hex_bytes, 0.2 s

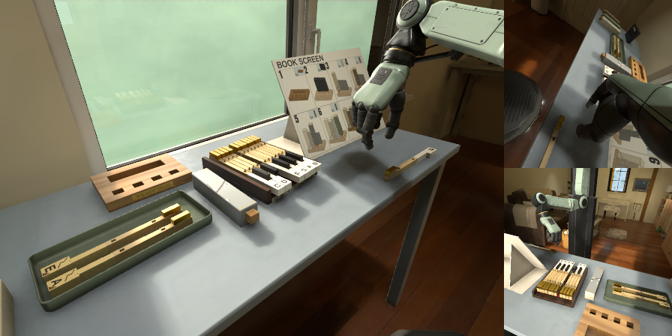R 296 264 623, 18 98 10, -87 20 -44, 27, tips 20 24 149, 20 88 150, 8 52 89, -13 48 79. Base. Camera 373, -2 47 88, 100 3 0

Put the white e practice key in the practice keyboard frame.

8ED7548C38097A667FC3C800800800800800800800800800800800800800800800
